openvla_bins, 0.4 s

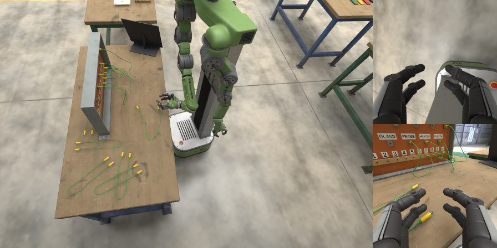R -191 -172 1461, -90 -21 39, 39 -78 49, 34, tips 18 -25 147, 18 25 146, -18 25 147, -18 -25 147. L 297 82 1758, 21 50 84, -92 39 0, 40, tips 18 28 147, 18 -28 147, -18 -28 147, -18 28 147. Base. Camera 2112, 8 -49 -87

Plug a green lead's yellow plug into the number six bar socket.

127 132 127 129 128 128 68 128 128 128 128 128 128 128 128 128 128 128 128 128 130 128 129 128 128 82 128 128 128 128 128 128 128 128 128 128 128 128 182 180 88
